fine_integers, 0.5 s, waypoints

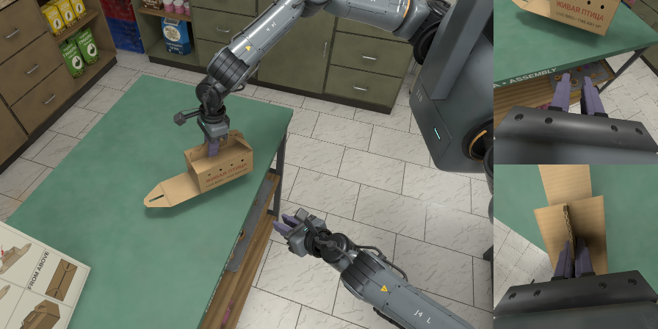R 629 -52 160, 11 7 -99, 50 -87 -1, 8. L 432 154 102, 54 -66 -52, -77 -64 0, 22. Base. Camera 504 636 919, 2 -64 -77, -100 -1 -2
62872,-5243,15987,-29927,-7930,-1967,751,43214,15434,10169,21898,-10318,12360,2158,0,0,0

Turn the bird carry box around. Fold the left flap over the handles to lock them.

61399,-4213,16040,-22898,-19991,-1600,0,41226,17684,4477,22409,-10548,11743,2158,2,1,1
